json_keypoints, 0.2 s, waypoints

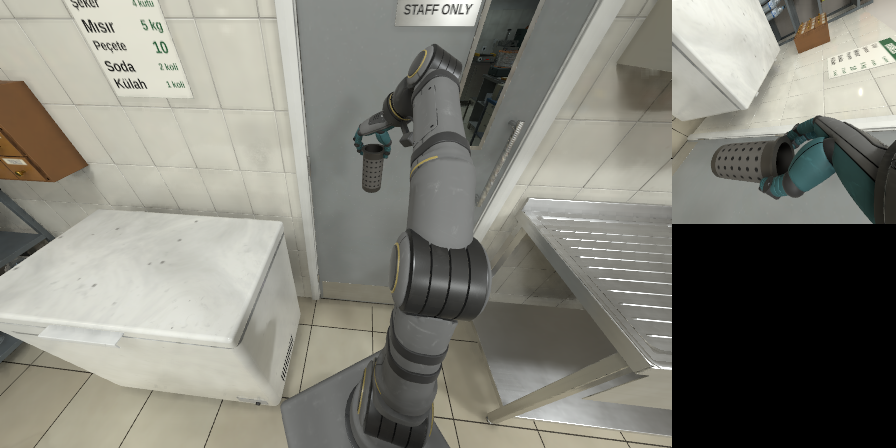R 466 -184 1269, 26 -34 -90, 79 61 0, 45, tips 13 10 105, 18 68 105, 4 67 105. Base. Camera 16 123 1504, 68 -31 -66, -42 -91 0
{"arm": {"points": [434.1, -143.2, 1376.9, 440.1, -204.1, 1268.8, 491.4, -164.3, 1268.7], "thumb": [12.7, 9.9, 104.5], "index": [17.9, 67.6, 105.4], "middle": [3.9, 67.2, 105.1]}, "base": [0.0, 0.0, 0.000]}

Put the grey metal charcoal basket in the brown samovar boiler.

{"arm": {"points": [433.5, -142.9, 1407.8, 445.5, -199.2, 1299.6, 485.0, -168.6, 1299.6], "thumb": [13.3, 30.8, 101.5], "index": [16.8, 53.2, 103.3], "middle": [4.0, 58.5, 102.7]}}
